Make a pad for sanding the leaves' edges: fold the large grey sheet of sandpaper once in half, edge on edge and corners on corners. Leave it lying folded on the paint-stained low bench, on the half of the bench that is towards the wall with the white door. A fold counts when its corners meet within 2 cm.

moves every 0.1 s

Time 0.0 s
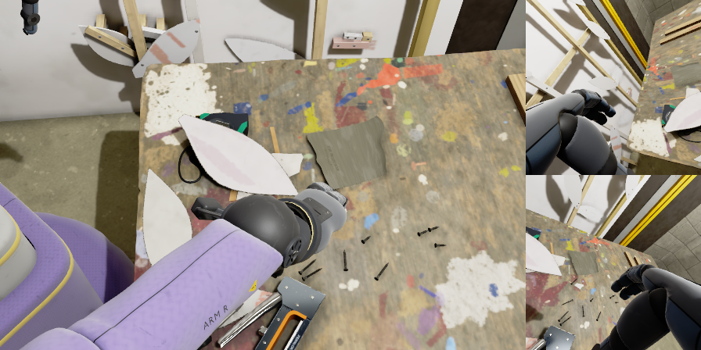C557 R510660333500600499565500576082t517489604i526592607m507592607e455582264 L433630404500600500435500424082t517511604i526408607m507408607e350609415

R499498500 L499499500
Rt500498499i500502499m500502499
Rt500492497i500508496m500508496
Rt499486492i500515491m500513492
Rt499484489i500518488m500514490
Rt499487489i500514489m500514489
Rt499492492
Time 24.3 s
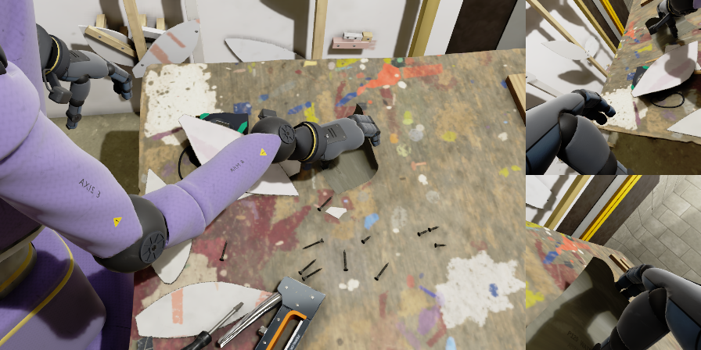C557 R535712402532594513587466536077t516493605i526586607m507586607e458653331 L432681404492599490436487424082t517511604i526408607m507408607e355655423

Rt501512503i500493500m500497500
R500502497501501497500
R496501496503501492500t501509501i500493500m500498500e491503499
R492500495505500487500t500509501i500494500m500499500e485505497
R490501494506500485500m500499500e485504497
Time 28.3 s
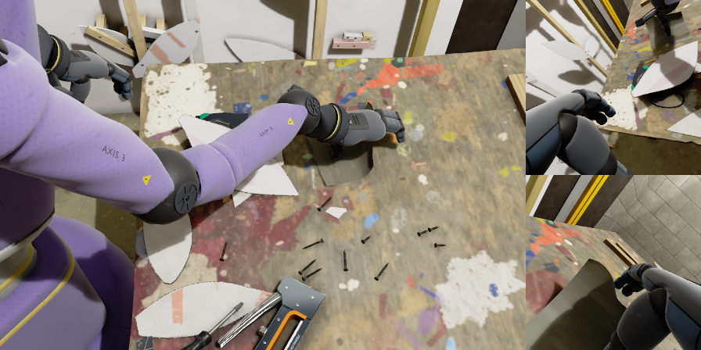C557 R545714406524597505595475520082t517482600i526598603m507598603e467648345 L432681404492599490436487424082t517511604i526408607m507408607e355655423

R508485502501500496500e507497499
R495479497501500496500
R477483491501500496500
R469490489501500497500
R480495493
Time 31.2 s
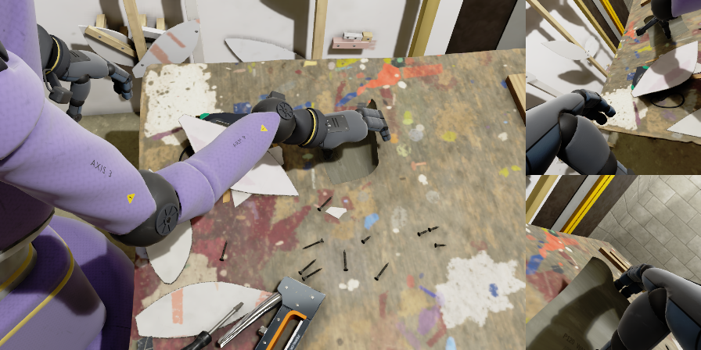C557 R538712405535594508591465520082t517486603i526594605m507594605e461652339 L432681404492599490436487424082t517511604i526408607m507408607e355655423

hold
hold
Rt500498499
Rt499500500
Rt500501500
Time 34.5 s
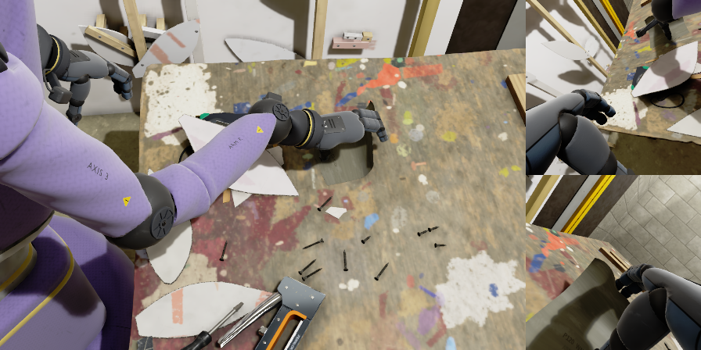C557 R537712404535594507591465520082t516486603i526594605m507594605e459652338 L432681403492599490436487424082t517511604i526408607m507408607e355655423

hold
hold
hold
R496501498501501496500t502502501i500497501m500497501e499501498
R492500497502501492500t501512503i500488501m500488501e497502495
R488501496503500487500i500488501m500488501e494502493
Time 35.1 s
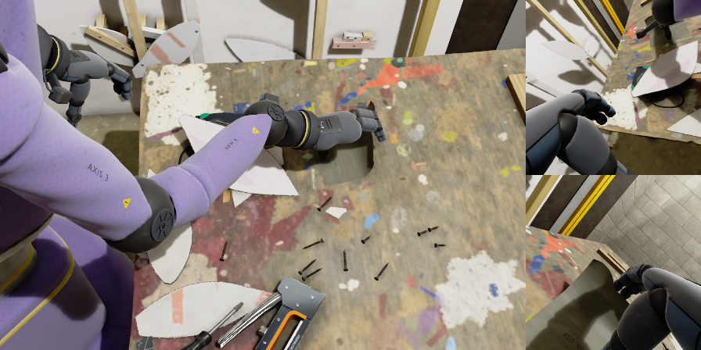C557 R536712404539592508590460519082t515488603i526591606m507591606e459653337 L432681404492599490436487424082t517511604i526408607m507408607e355655423

R486502496503500483500i500487500m500487500e492503496
R487504495503500483500t502512501i500488500m500488500e493502500
R489507496503500486500t502515501i500488500m500488500e495501503
R492509496t502514500i500490500m500490500
R495509497500500498500t502506500i500495500m500495500
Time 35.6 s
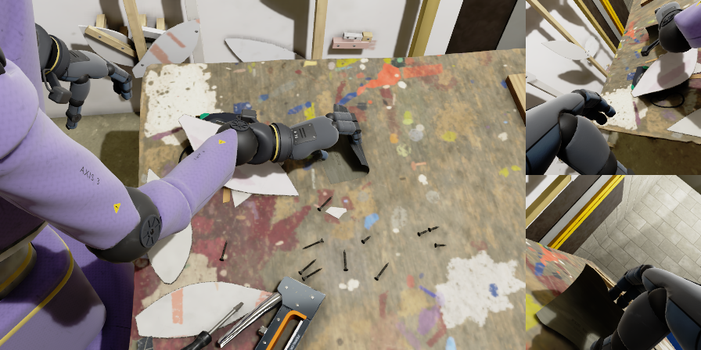C557 R530712403557581513579441517047t516509605i526572606m507572606e455654335 L432681404492599490436487424082t517511604i526408607m507408607e355655423

Rt501500500i500499500m500499500
Rt501503501i500496500m500497500
Rt501507500i500492499m500496500
Rt501510499i500490498m500494499
Rm500495499
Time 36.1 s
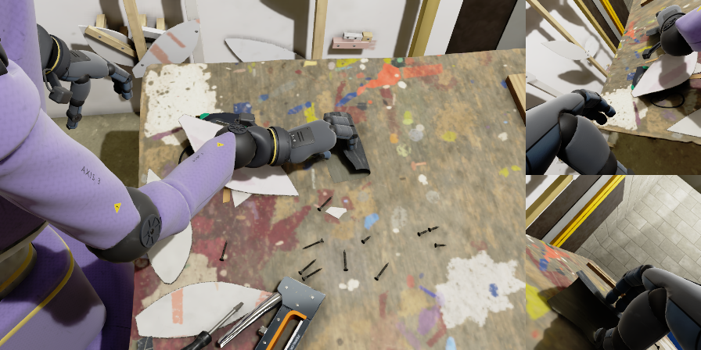C557 R530713403557581513579442518031t517519605i526566606m507566606e455654335 L432681404492599490436487424082t517511604i526408607m507408607e355655423

Rt500503500i500494499m500497500
Ri500497500
Rt499489501i500506501m500506501
Ri500508501
Ri500509501
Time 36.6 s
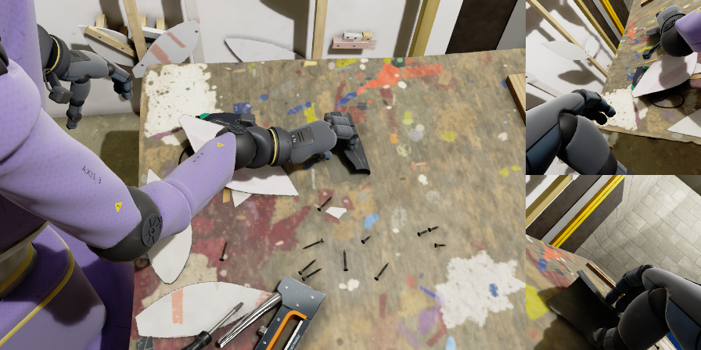C557 R530713403558581513579441518035t517517605i526568606m507568606e455654335 L432681404492599490436487424082t517511604i526408607m507408607e355655423

Rt500493501i500506501
Rt500493501
Rt500492501
Rt500491500
R499501499500500502500t500482500i500511500m500507500
R502500500499501504500t501470498i500525498m500518500
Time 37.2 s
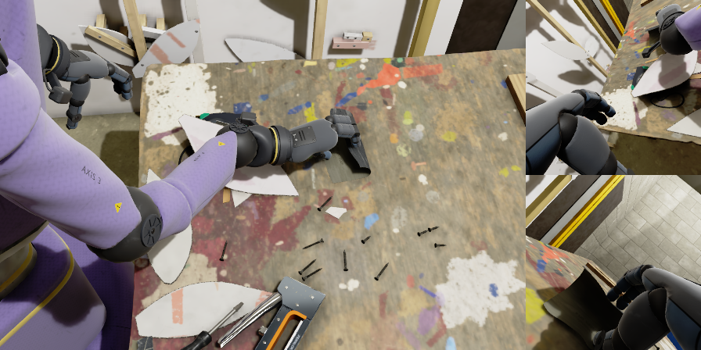C557 R530712403557581513580442517045t517513606i526574607m507574607e455654335 L432681404492599490436487424082t517511604i526408607m507408607e355655423

R505500500498501508500t501465495i500528497m500517500
R507502500497500513500t501466492i500524496
R508506500496499517500t502470490i500506499
R509508501495499519500t502474490i500498501
R507509501496500516500t503482491i500496501
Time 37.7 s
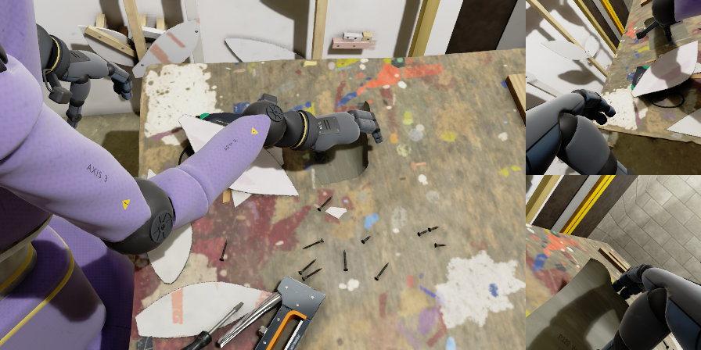C557 R535713404533594507592466520082t518481600i526591606m507591606e459653337 L432681404492599490436487424082t517511604i526408607m507408607e355655423

R504505500498500508500t502491495
Rt502498498
R499499499500500500500t501504502i500499500
R498499499t500507504
Rt500510505
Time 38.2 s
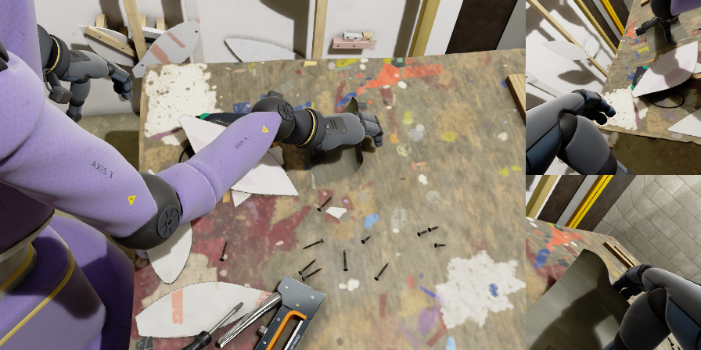C557 R536714404528596506594471520082t520478598i526589607m507589607e461652338 L432681404492599490436487424082t517511604i526408607m507408607e355655423

Rt500511506
Rt500512505
Rt501512505
Rt502512504
Rt502511503
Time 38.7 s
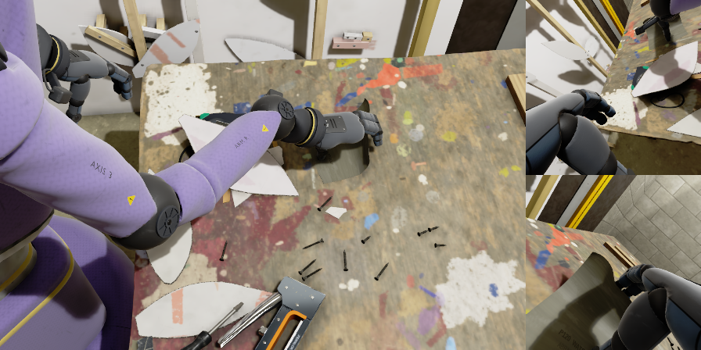C557 R535713404528596506594472520082t520488604i526589607m507589607e461652338 L432681404492599490436487424082t517511604i526408607m507408607e355655423

Rt502510503
Rt501509502
hold
R499501498500500497500t498512502i500493500m500493500
R494501497501500493500t497515501i500488500m500488500
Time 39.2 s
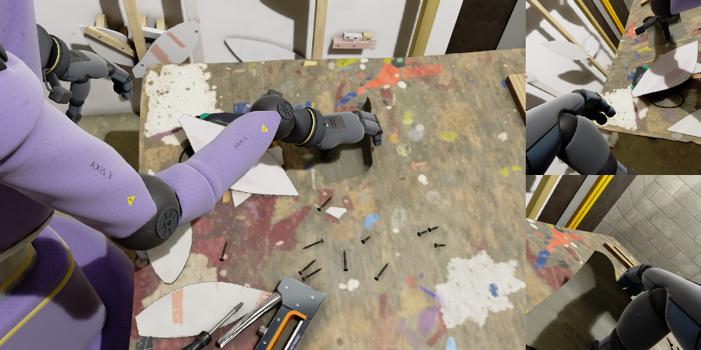C557 R535713404529595506593470520074t520496606i526586607m507586607e461652338 L432681404492599490436487424082t517511604i526408607m507408607e355655423

R489501496502500489500
R486502495503501485500i500489500m500489500e489504493
R486502496504501483500t498509500i500489500m500489500e494503494
R489503496503500484500i500494500m500495500
R492504497502499488500t499509499i500492499m500495499
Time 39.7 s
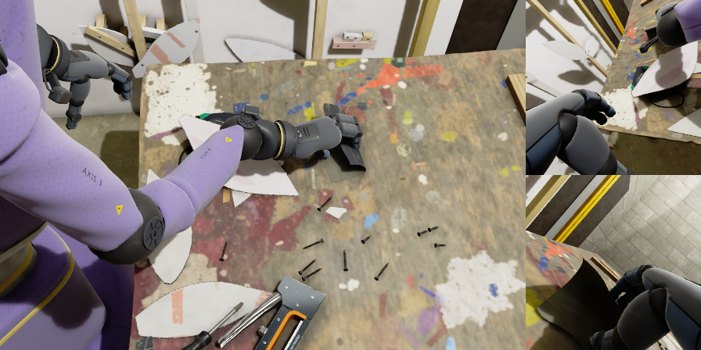C557 R530713403552585511583447518041t518514606i526571607m507571607e456654334 L432681404492599490436487424082t517511604i526408607m507408607e355655423

R495503498t499512498i500490498m500494499
Ri500490498
Rt500507499i500491499m500495500
Rt500502500m500497500
Rt499488501i500504501m500504501
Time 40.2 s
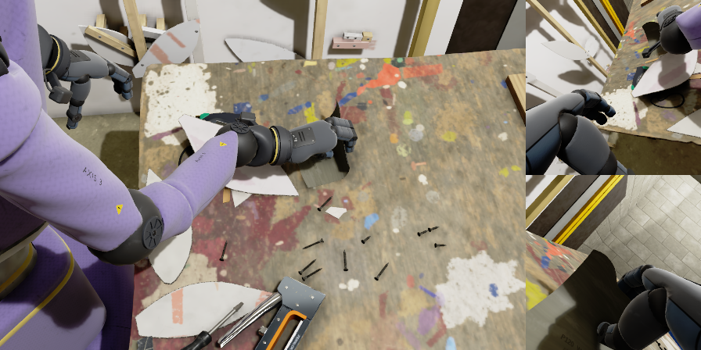C557 R529714403554583512581445518022t517524604i526562606m507562606e456654334 L432681404492599490436487424082t517511604i526408607m507408607e355655423

hold
hold
hold
Rt500493501
R499498500t500492501
Rt500491501
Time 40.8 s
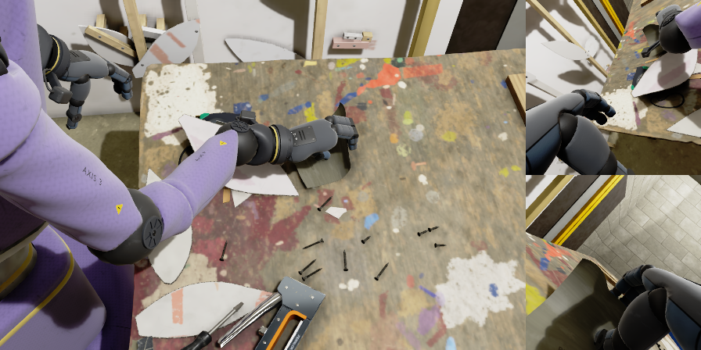C557 R529713403554583512581444518036t516516605i526568607m507568607e456654334 L432681404492599490436487424082t517511604i526408607m507408607e355655423

Rt501492501
Rt501492500
R499501499
R501502500500500501500t501492500
R505504501499500503500
R512505503498500506500
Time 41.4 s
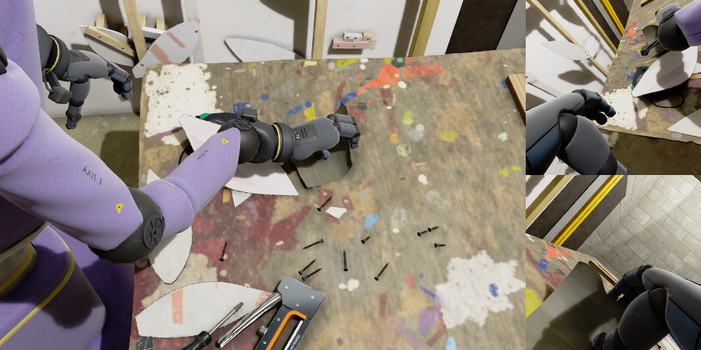C557 R530713404553584512582446518039t516513605i526568607m507568607e456654335 L432681403492599490436487424082t517511604i526408607m507408607e355655423

R524506504498500508500 L500499500
R528503504498500509500
R520493501497501511500t501493501
R508487500497500511500
R502487501t499500500
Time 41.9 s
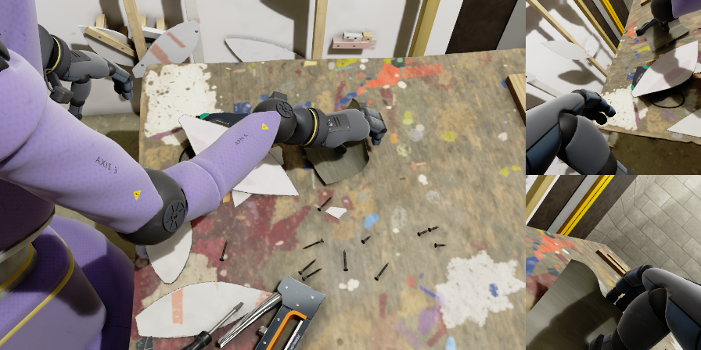C557 R540711406536593508591463520045t517506606i526568607m507568607e463651339 L432681404492599490436487424082t517511604i526408607m507408607e355655423

Rt499505500
Rt499506500
hold
hold
R497496500500500501500t500497500i500505500m500505500
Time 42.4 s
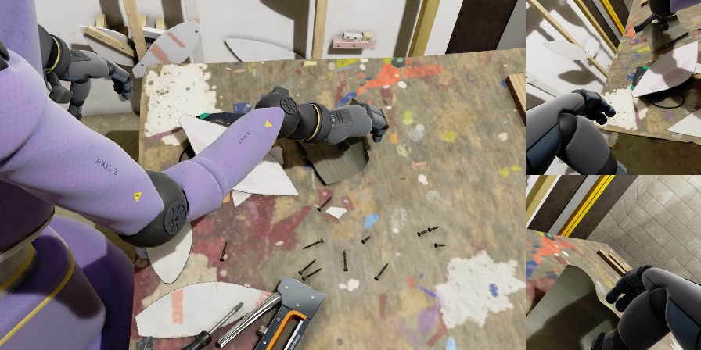C557 R540710406535593508591464520040t517511606i526568607m507568607e463651338 L432681404492599490436487424082t517511604i526408607m507408607e355655423

R494494499500500503500t500484500i500517500m500517500
R493493499499500503500t500476497i500527498m500522499
R493494499499500503500m500522498
R495496500t500487496m500514498
hold
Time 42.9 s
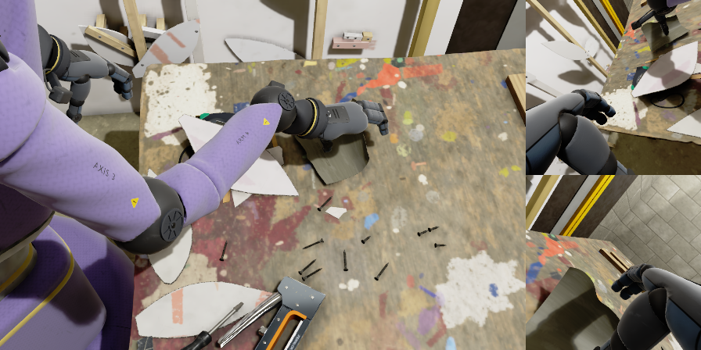C557 R537708406531595507593468520082t517489604i526593605m507593605e462652336 L432681403492599490436487424082t517511604i526408607m507408607e355655423

hold
hold
R490497500500493501500
R481497500499487502500
R484498498499490502500
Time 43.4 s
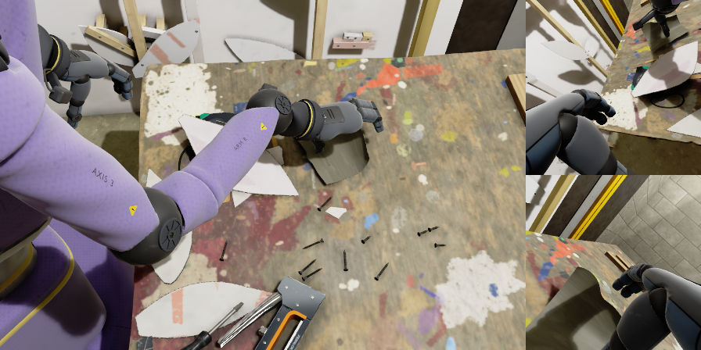C557 R533708406529595509591470529082t516486603i526595605m507595605e462652332 L432681404492599490436487424082t517511604i526408607m507408607e355655423

hold
hold
hold
R502503499501500499500
R504507497
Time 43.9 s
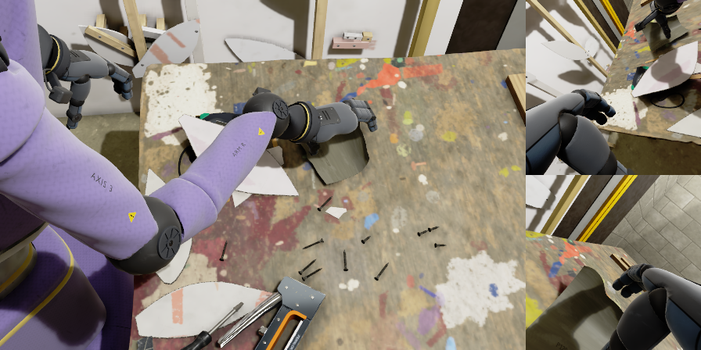C557 R532708405528596510590470532082t516486603i526595605m507595605e462652330 L432681404492599490436487424082t517511604i526408607m507408607e355655423

R503509498500500499500
R500508499500500499500
R499507500
R499506499
hold
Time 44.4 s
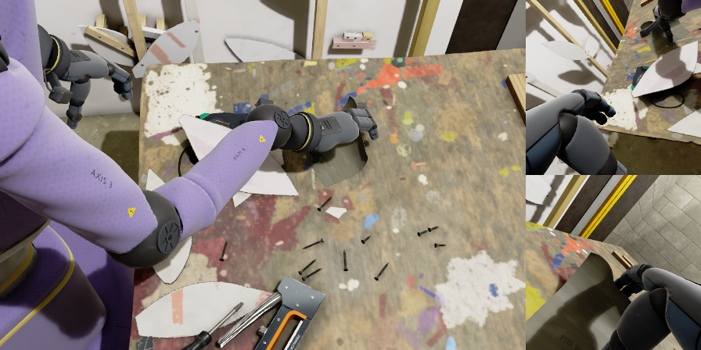C557 R533713405529595511590469532082t516486602i526595605m507595605e462652332 L432681404492599490436487424082t517511604i526408607m507408607e355655423

Rt501500500
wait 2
R499501499500500499500
Rt502500500
hold
R498501499t502501501i500498501m500498501
R496500499501500496500t501511504i500488502m500488502
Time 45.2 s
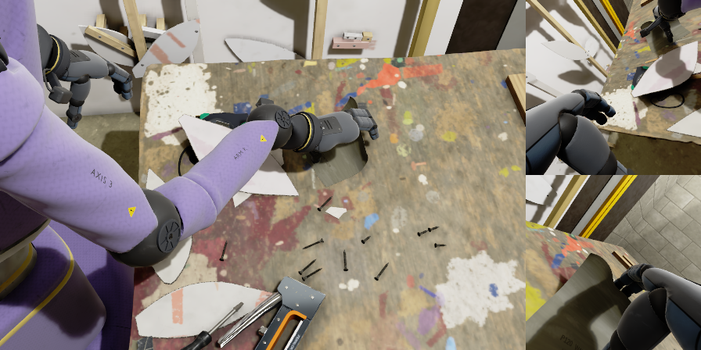C557 R533713405529595510590470532082t516485602i526595605m507595605e462652333 L432681404492599490436487424082t517511604i526408607m507408607e355655423

R493499498503500492500
R492499497504500491500t501508502i500499500m500499500
R493501496503500492500t501507502i500500501m500502500
R494502496502500493500t502511503i500497501m500500501
R494504496502501494500t502517503i500488501m500493501
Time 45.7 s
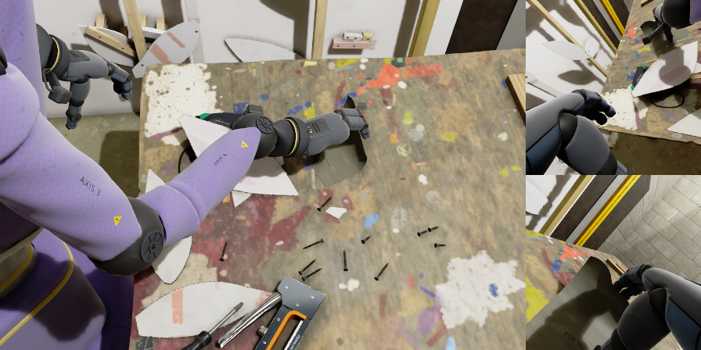C557 R530712404539591515585458531079t515493605i526588607m507588607e456654331 L432681404492599490436487424082t517511604i526408607m507408607e355655423

R495504497
hold
R501504498500500497500t502511501i500494500m500498500
Rt502507500i500494500m500498500
R500502498t501503499i500496499m500499499
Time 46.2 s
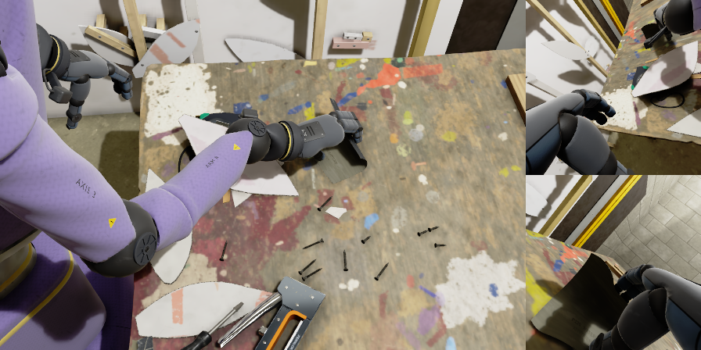C557 R529712404542590515584456531054t516509607i526578607m507578607e455655330 L432681404492599490436487424082t517511604i526408607m507408607e355655423

Rt500499499i500498499
Rt500497499m500500499
Rt500500499i500496500m500498500
R497501498t500506499i500492500m500495500
R495502497501501499500t500509499i500490499m500494500
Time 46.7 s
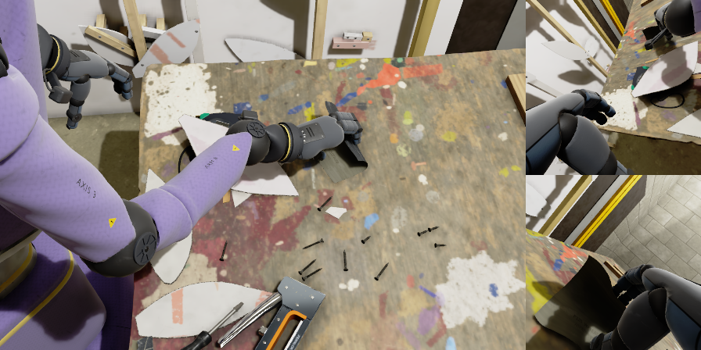C557 R529713404543589515584455531048t517511606i526575607m507575607e454655330 L432681404492599490436487424082t517511604i526408607m507408607e355655423

R495503497501501498500t500510499i500489499m500493500
R495502498t500509499i500490499m500494500
R495501498t500504499m500496500
Rt500501500m500497500
Rm500498500
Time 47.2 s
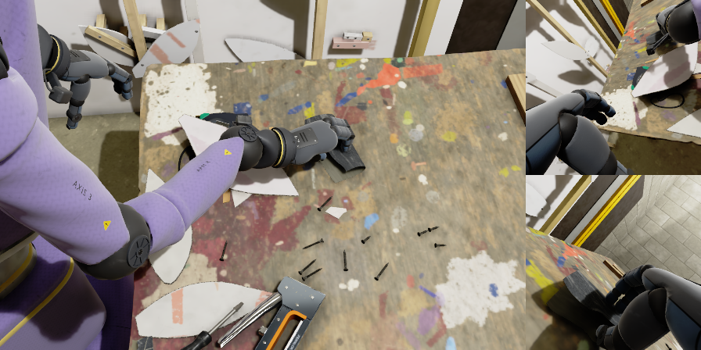C557 R527714403544588516583453530028t517521605i526565606m507565606e452655330 L432681403492599490436487424082t517511604i526408607m507408607e355655423

Rt500498501
Ri500498500
Rm500499500
R499499499499500501500
R500497499497500507500t500499500i500498500
R500494499495500514500m500499500e513496496
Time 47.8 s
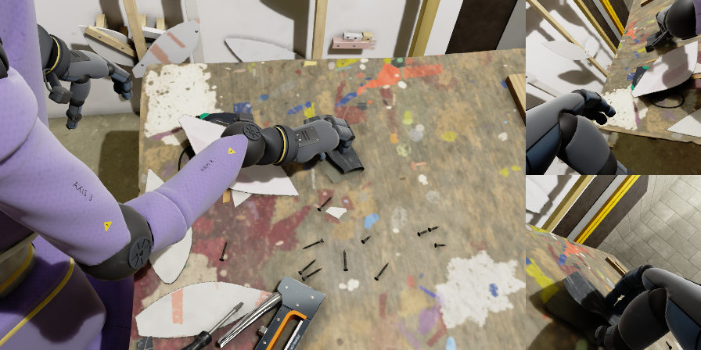C557 R527714402538592513586460531026t517520605i526563606m507563606e453655330 L432681404492599490436487424082t517511604i526408607m507408607e355655423

R501493500494500517500e520494497
R500495500494499518500t500501500
R500497501494499519500
R500497501493500519500t499500500
R501497501493500519500t500501500
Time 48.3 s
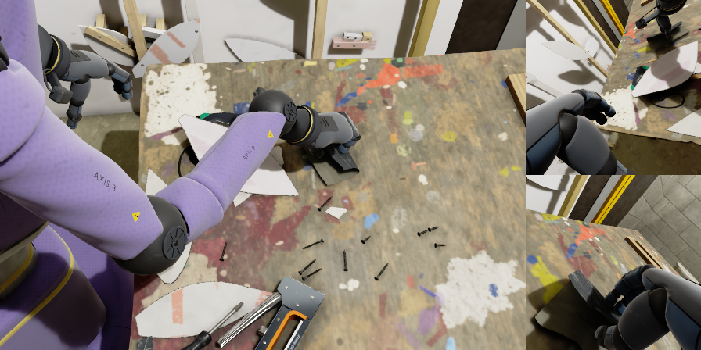C557 R527712403505600502594495534025t517521605i526562606m507562606e464651330 L432681404492599490436487424082t517511604i526408607m507408607e355655423

R501498500493500518500i500499500
R501498500496500512500t500501500
Rt500500501i500498500m500498500
Rt500501500i500499500m500500501
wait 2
Rt500499500i500499500m500499500
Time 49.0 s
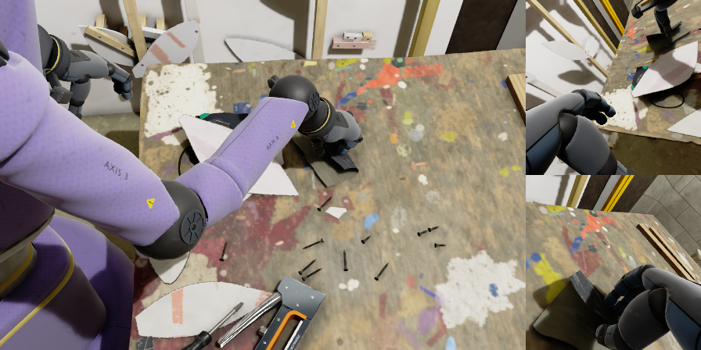C557 R527712403491600497594509534023t517522605i526561606m507561606e469649333 L432681404492599490436487424082t517511604i526408607m507408607e355655423

R498500499501500498500i500498500m500498500
R497501499503500492500
R498500500502500492500
R498499500
hold
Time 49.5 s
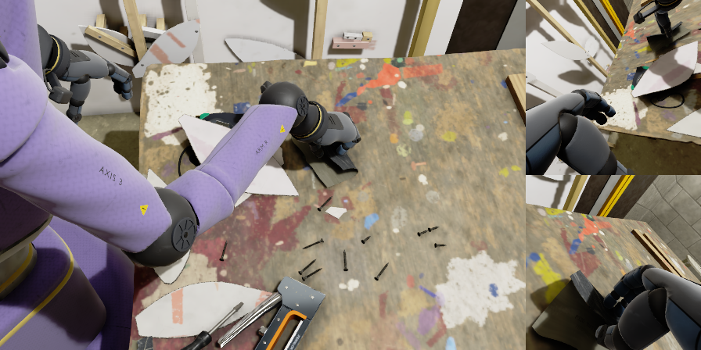C557 R527712402499600499594501534022t517521605i526559606m507559606e467650332 L432681403492599490436487424082t517511604i526408607m507408607e355655423

hold
R499498500
R499499500501500497500i500500501m500500501
R498501499504500490500
R496502498506500484500
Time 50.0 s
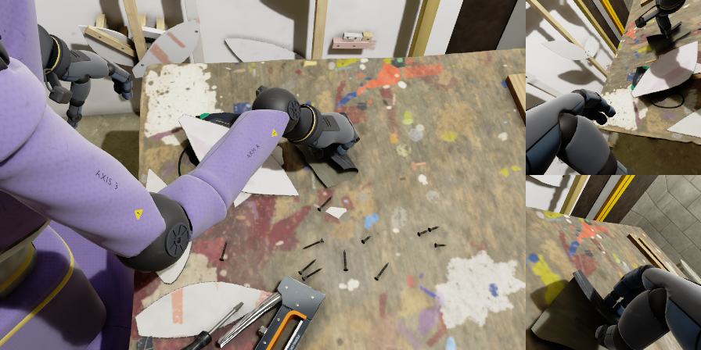C557 R526713402509600503594491534022t517521605i526559607m507559607e465651330 L432681404492599490436487424082t517511604i526408607m507408607e355655423

R496503498507500482500
R497503499507500481500
R497504499507500481500
R498503500506500483500e487504504
R503502501504500488500i500501499m500501499
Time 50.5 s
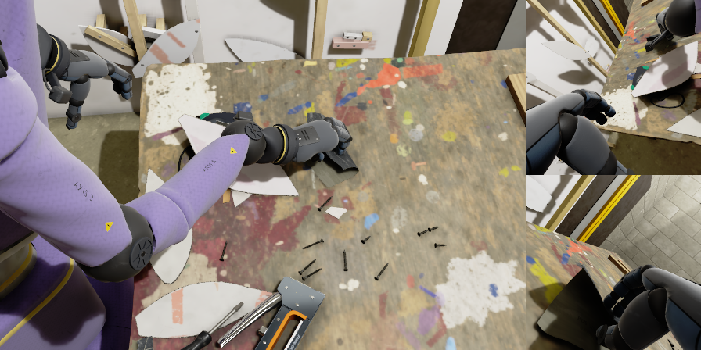C557 R526714403539591514585458531021t517522605i526559607m507559607e454655329 L432681403492599490436487424082t517511604i526408607m507408607e355655423

R508502502502500493500
R512502503
R512501503t500497501
R508501501
Rt500496501
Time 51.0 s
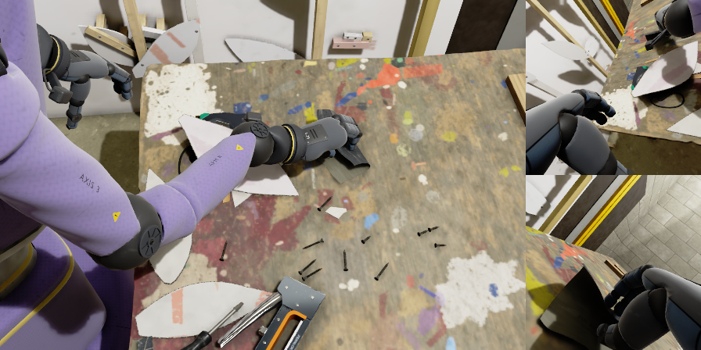C557 R531714404543589516584455530021t517523605i526560606m507560606e456654333 L432681404492599490436487424082t517511604i526408607m507408607e355655423

Rt500495501
Rt499495501
R503501500t499483500i500510500m500510500
R508501502500500501500t500469499i500525499m500525499
R512501502499500503500t500466497i500529498m500521500
R512502501497501506500t501466496i500516500
R509504500496501507500t502470494i500504500
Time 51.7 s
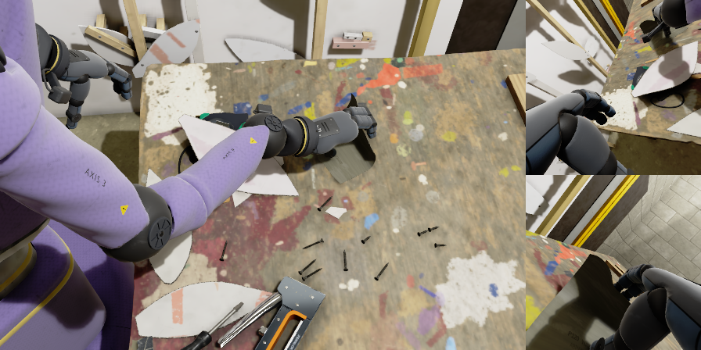C557 R535712406539591515586459531065t516503606i526584606m507584606e460653335 L432681404492599490436487424082t517511604i526408607m507408607e355655423

R504503499497500506500t503474493i500499500
R499501497497499506500t502479493i500498500
R498496497497498507500
R497492498497496507500t500497498
R493492498497495508500t499511503
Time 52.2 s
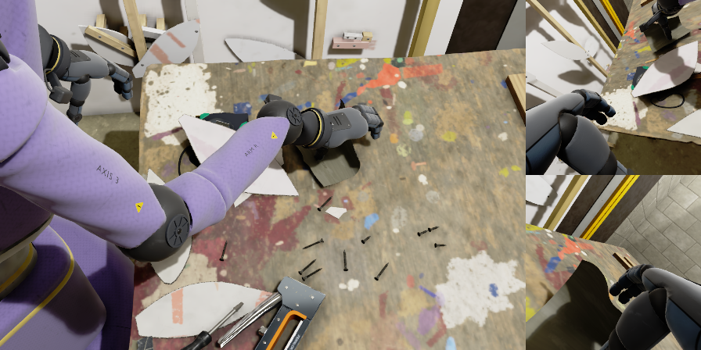C557 R536711406526596510589472535082t518479600i526583606m507583606e465651333 L432681404492599490436487424082t517511604i526408607m507408607e355655423

R491497497497496507500t499517505
R494498498t499517505
Rt499508503
Rt500505501
Rt500501500
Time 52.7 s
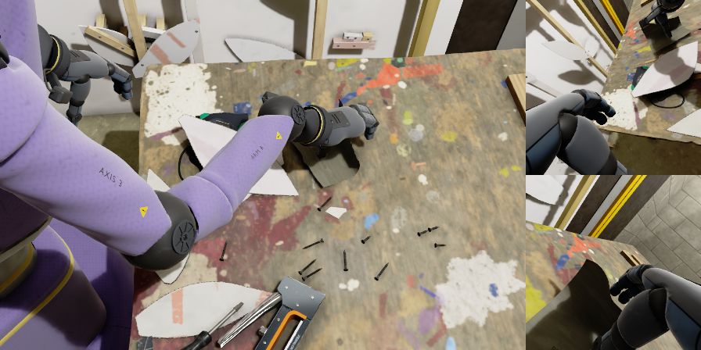C557 R533711405519598508590479539071t517496606i526583606m507583606e466650331 L432681404492599490436487424082t517511604i526408607m507408607e355655423

R495498498500501500500i500502500m500502500
R484497495500504500500
R479497494500506500500t500499500
R487497496500504500500
hold
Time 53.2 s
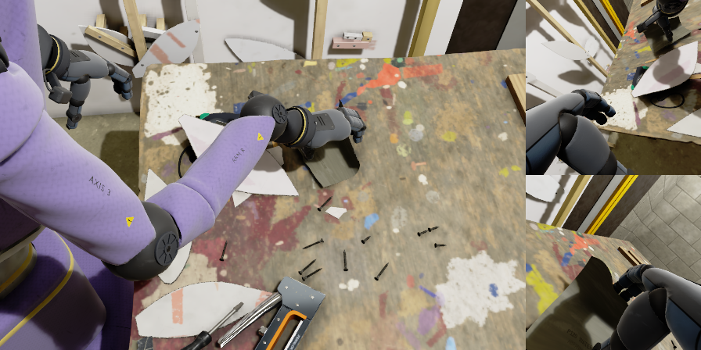C557 R527710403520598507592479534073t517496605i526584606m507584606e461652328 L432681403492599490436487424082t517511604i526408607m507408607e355655423

hold
R500504500499500502500
R500509500499500503500
R499511501499500504500
R499509500499500503500
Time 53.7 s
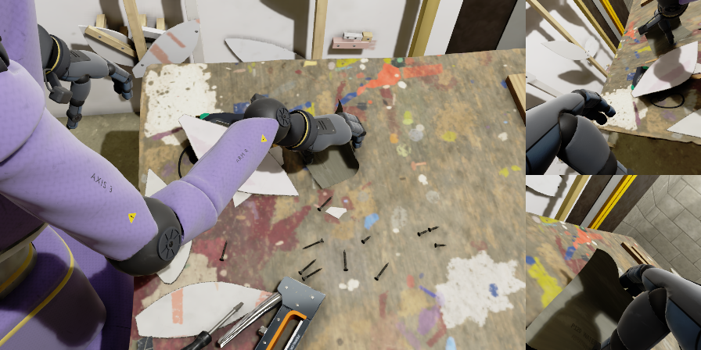C557 R528714403516599506593483534073t517495605i526584606m507584606e462652330 L432681404492599490436487424082t517511604i526408607m507408607e355655423

R500504500499500502500
hold
R499502499
hold
Rt501501501
hold
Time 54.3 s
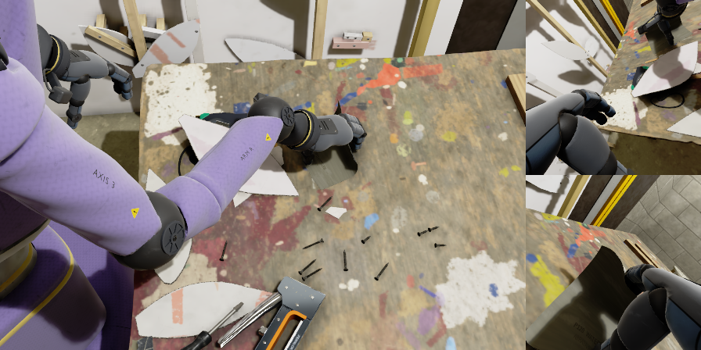C557 R528715404513599505593486534074t516495605i526584606m507584606e463652331 L432681404492599490436487424082t517511604i526408607m507408607e355655423

hold
Rt501501500
Rt501504500i500495500m500495500
R500502499
R501502499501500498500t501505500
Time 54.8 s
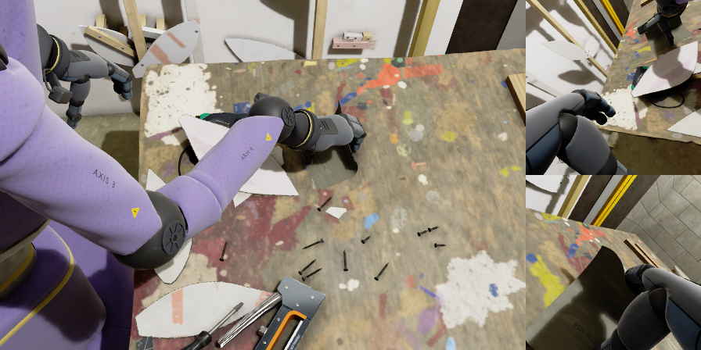C557 R528715404513599505593486534070t516494605i526581606m507581606e463651332 L432681404492599490436487424082t517511604i526408607m507408607e355655423

R501501500501500497500t501506500
R500501499501501496500t501506501i500497500m500498500
Rt501510502i500494500m500496500
Rt501514502i500490500m500494500
Rt501506500i500501500m500501500
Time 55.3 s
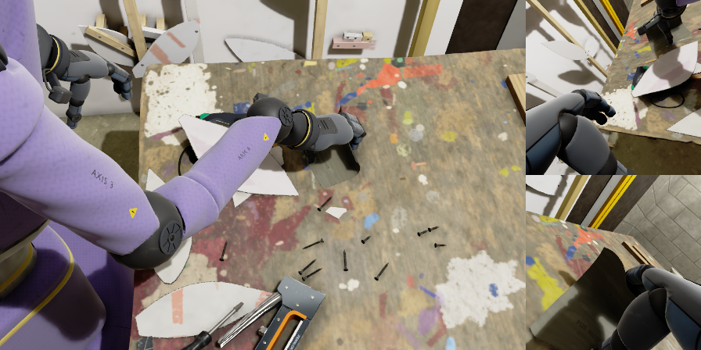C557 R528714404516599506593483534059t516499606i526574606m507574606e462652332 L432681404492599490436487424082t517511604i526408607m507408607e355655423

Rt501505500
Ri500505500
Rt502503500
Rt502504500
hold
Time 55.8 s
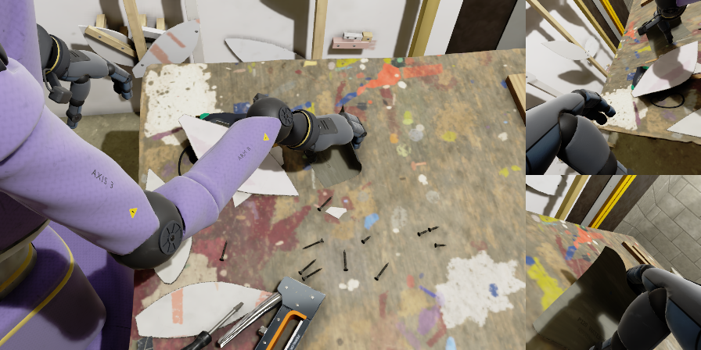C557 R528715404516599506593483534062t516500605i526579606m507579606e462652332 L432681404492599490436487424082t517511604i526408607m507408607e355655423

R499502498501500496500i500499500m500499500
R497500497503500490500t501508501i500495500m500497500
R495499496505500484500t501513501i500491500m500495500
R494500496506500482500t500516500i500490499m500494500
R495501497506500484500t500514500i500491500m500495500
